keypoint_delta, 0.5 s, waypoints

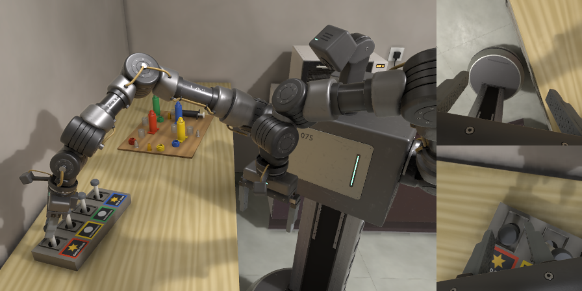R -443 649 691, -38 91 -15, -37 0 93, 42. L 117 529 609, 0 100 0, -81 0 58, 110. Base. Camera 742, 1 49 87, 100 -1 0

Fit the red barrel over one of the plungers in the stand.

R511432543492501506502501510 B500500500
